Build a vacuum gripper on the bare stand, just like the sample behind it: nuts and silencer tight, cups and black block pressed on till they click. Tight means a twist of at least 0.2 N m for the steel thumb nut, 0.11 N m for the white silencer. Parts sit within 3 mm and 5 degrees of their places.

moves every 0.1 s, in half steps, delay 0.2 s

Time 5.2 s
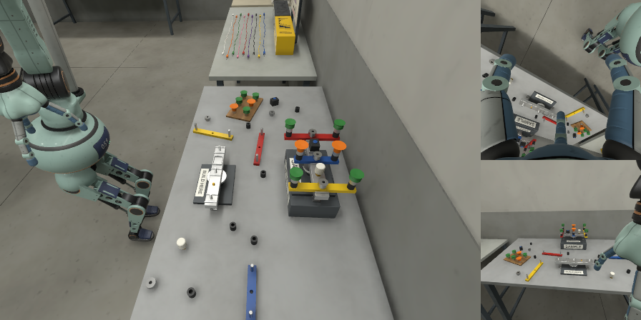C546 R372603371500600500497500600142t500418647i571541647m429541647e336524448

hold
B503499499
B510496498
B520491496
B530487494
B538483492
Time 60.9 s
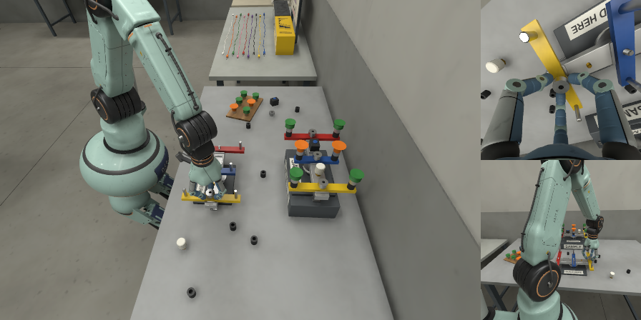C546 R470656363499600500582500558029t500477647i519511647m480511647e429530407

R500500500499386502500
R500500500499384502500
R500500500500392500500t500505500i495497500m505497500
R500500500500430500500
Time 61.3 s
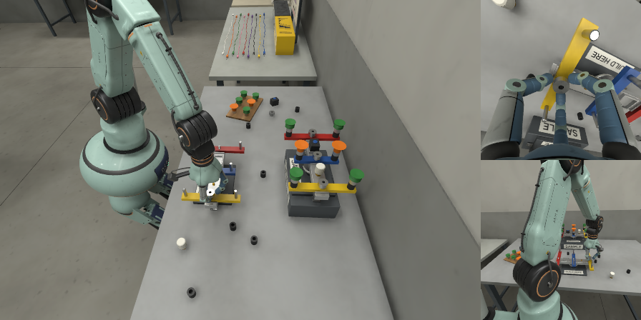C546 R471656363499600500496500600029t500477647i519511647m480511647e429530407

R500500500500474500500t500505500i494497500m505497500
R500500500500494500500t500501499i497498498m504499498
Rt500505498i493495496m508497496
Rt500509496i488493493m513494493
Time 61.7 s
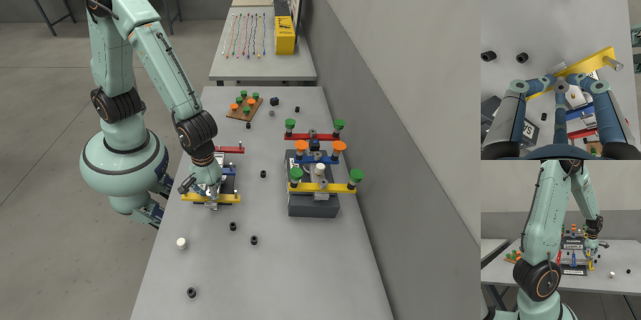C546 R471656363500600500454500589023t500481647i516510648m482509648e429530407

Rt500510495i486492492m515493492
R500500500500508500500
R499498502500548500500t500509496i487491493
R499498502500592500500i487492493m514494493
R499500502500610500500
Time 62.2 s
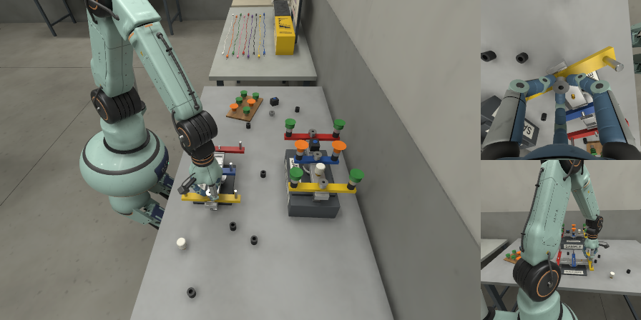C546 R471656363500600500457500590020t500482646i516509647m483509647e429530407

R499498502501614498500
R499498502501616498500
R499500502500616500500
R500498503502614501500
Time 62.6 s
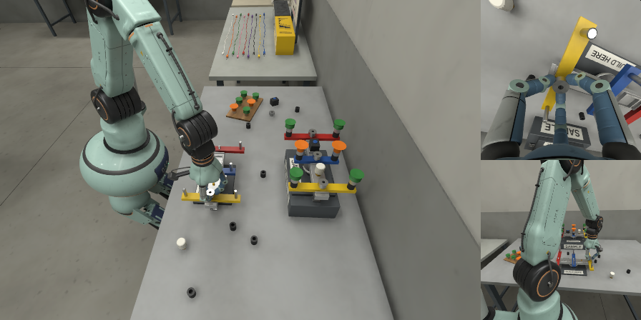C546 R471656364500600500532500595021t500482646i516508647m484509646e429530407

R502498501503614500500
R502500501501616498500
R500498503500616500500
R502498501500616500500
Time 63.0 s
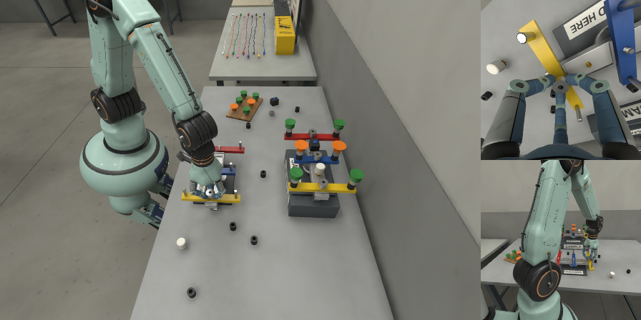C546 R471656363500600501597500526020t500482646i516508647m484509646e429530407

R502500501501614498500
R502498501501614498500
R502498501500616500500
R503500500500616500500
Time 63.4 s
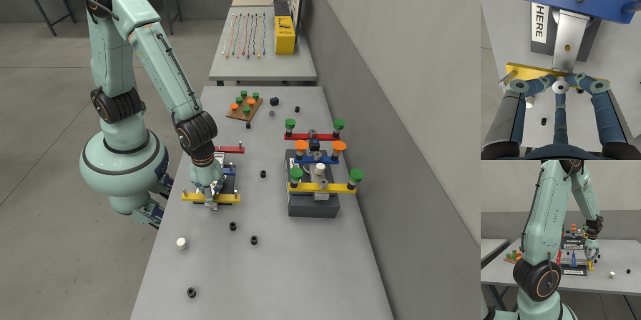C546 R471657363500600500581500442020t500482646i516508647m483509646e429530407

R503498500501616498500i486494493m513493494
R503498500501614498500
R503500500500614500500
R503498500500616500500
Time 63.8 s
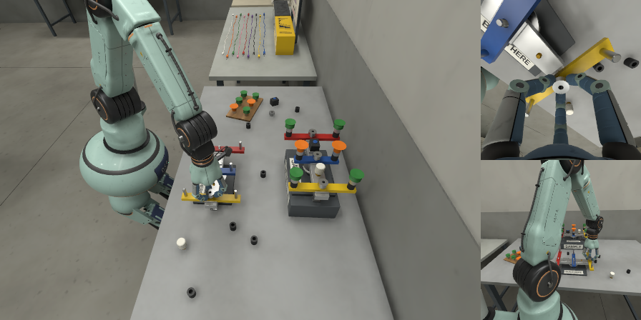C546 R471657364500600501507501400021t500482646i516509647m483509647e429530407

R501498498500616500500
R501500498498616499500
R501500498498614499500
R501498498500614500500
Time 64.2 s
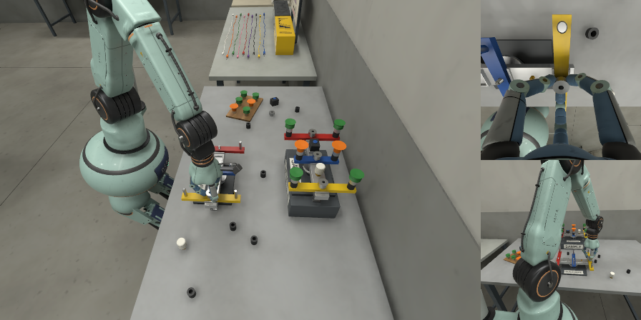C546 R471657364500600500435500424020t500482646i516509647m483509647e430530407

R500498500501616498500
R500500500500616500500
R500500500500608500500t500507497i490494495m510495495
R500498500500570500500t500502499i496498499m503498499
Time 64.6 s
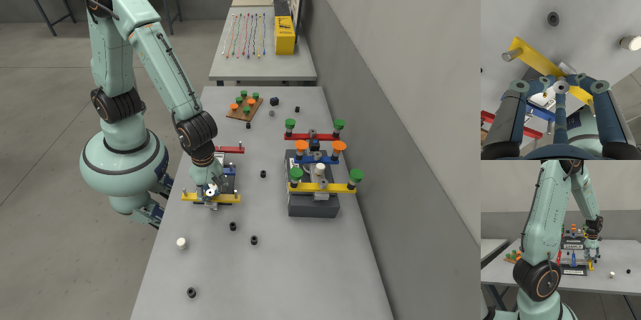C546 R471657363500600500401500512020t500482646i516509647m483509647e430530407

R498498499500530500500t500499500i500501500m499500500
Rt500497500i502502500m497501500
R500500500t500497500i502502500m497501500
hold
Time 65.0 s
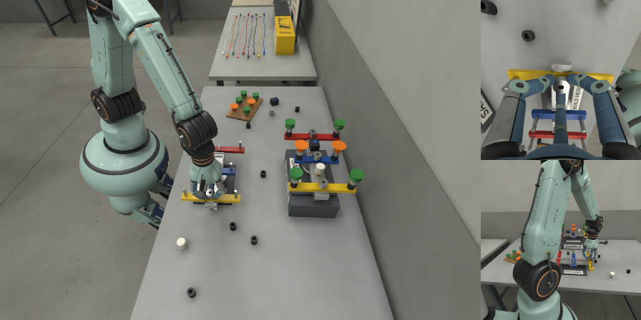C546 R471656363500600500415500553024t500481647i517510647m482510647e429530407

Ri502501500m499501500
R500500500500492500500t500499500
R500500500500452500500
R500500500500408500500
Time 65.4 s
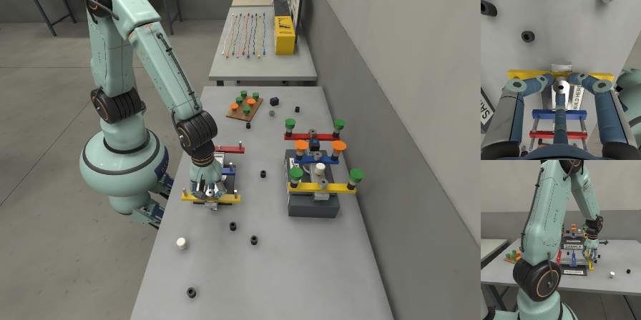C546 R471656363500600500414500551029t500478647i519511647m480511647e429530407

R500500500500388500500
R500500500500384500500m501500499
R500500500500386500500
R500500500500384500500
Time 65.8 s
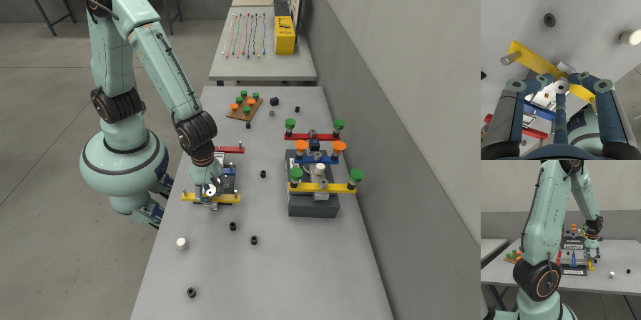C546 R471656363500600500403500476029t500478647i520512647m480511647e429530407

R500500500498384499500
R500500500498386499500
R499500502499386502500
R500500500499384502500
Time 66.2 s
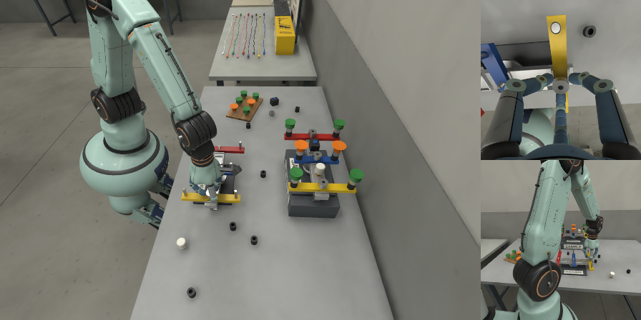C546 R471656363501600500456500410029t500478647i520512647m481511646e429530407

R500500500500386500500
R500500500500384500500
R500500500500384500500
R500500500499384502500
